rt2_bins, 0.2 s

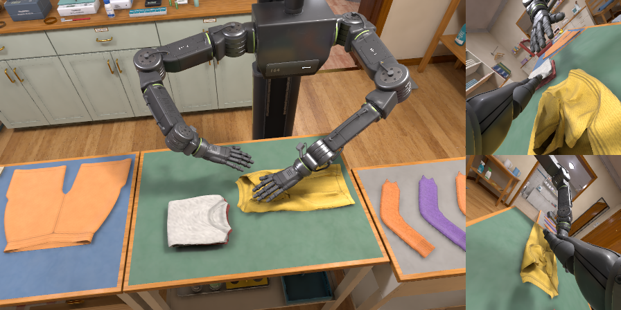R 447 -275 886, 4 25 -97, 17 95 26, 25, tips 50 86 62, 22 119 83, 3 128 87, -15 118 85, -35 100 75. L 535 -128 835, 8 -26 -96, -30 91 -27, 23, tips 47 -87 62, 22 -120 81, 4 -126 90, -15 -122 82, -33 -103 71. Base. Camera 1080 -286 1695, -64 3 -77, 9 99 -4

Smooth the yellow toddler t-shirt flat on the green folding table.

0 128 129 126 128 128 128 176 127 129 128 128 128 128 128 128 128 128 129 127 130 130 127 128 128 128 128 128 128 182 128 128 128 128 128 128 128 128 128 128 128 128 128 128 128 128 128 128
